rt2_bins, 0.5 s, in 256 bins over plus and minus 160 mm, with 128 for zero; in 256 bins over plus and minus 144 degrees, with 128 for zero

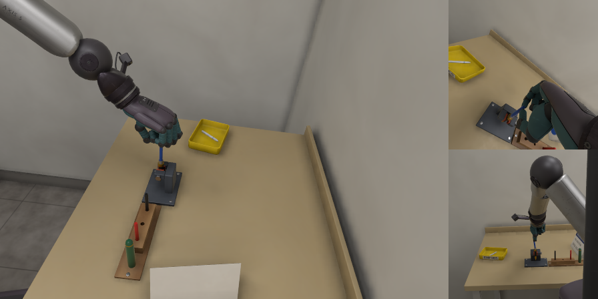R 589 128 137, 8 -1 -100, 96 -26 8, 0, tips 18 36 105, 19 53 106, 6 44 72, -10 40 64, -21 39 58. Camera 566 -447 582, 23 76 -61, 97 -20 12

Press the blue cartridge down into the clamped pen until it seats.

0 128 128 133 128 128 128 255 128 128 128 128 128 128 128 128 124 128 128 124 128 129 126
